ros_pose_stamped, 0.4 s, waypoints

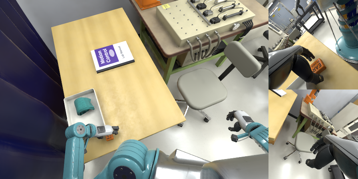R 400 -132 888, 0 0 -100, 99 17 0, 31, tips 15 24 124, 21 70 125, 4 70 125. L 156 426 779, 0 0 -100, -64 77 0, 65, tips 15 -7 124, 21 -86 125, 4 -87 125. Base. Camera 76 216 1616, 41 19 -89, 35 -93 -3
right_pose: {position: {x: 0.4004, y: -0.1323, z: 0.8884}, orientation: {x: 0.645, y: 0.764, z: 0.000, w: 0.002}}
right_gripper: {position: 0.0314}
right_thumb: {thumb_x: 0.0152, thumb_y: 0.0237, thumb_z: 0.1241}
right_index: {index_x: 0.0212, index_y: 0.0701, index_z: 0.1253}
right_middle: {middle_x: 0.0037, middle_y: 0.0701, middle_z: 0.1255}
left_pose: {position: {x: 0.1560, y: 0.4257, z: 0.7793}, orientation: {x: 0.342, y: -0.940, z: -0.002, w: 0.001}}
left_gripper: {position: 0.0652}
left_thumb: {thumb_x: 0.0152, thumb_y: -0.0067, thumb_z: 0.1243}
left_index: {index_x: 0.0214, index_y: -0.0864, index_z: 0.1251}
left_middle: {middle_x: 0.0037, middle_y: -0.0875, middle_z: 0.1249}
base: {forward: 0.0000, left: 0.0000, turn_left: 0.000}

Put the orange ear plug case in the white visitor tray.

right_pose: {position: {x: 0.4011, y: -0.1317, z: 0.8890}, orientation: {x: 0.646, y: 0.763, z: -0.001, w: 0.003}}
right_gripper: {position: 0.0311}
right_thumb: {thumb_x: 0.0154, thumb_y: 0.0237, thumb_z: 0.1250}
right_index: {index_x: 0.0212, index_y: 0.0694, index_z: 0.1255}
left_pose: {position: {x: 0.1560, y: 0.4257, z: 0.7653}, orientation: {x: 0.339, y: -0.941, z: -0.002, w: -0.001}}
left_gripper: {position: 0.0657}
left_thumb: {thumb_x: 0.0149, thumb_y: -0.0067, thumb_z: 0.1243}
left_index: {index_x: 0.0214, index_y: -0.0866, index_z: 0.1250}
left_middle: {middle_x: 0.0037, middle_y: -0.0873, middle_z: 0.1249}
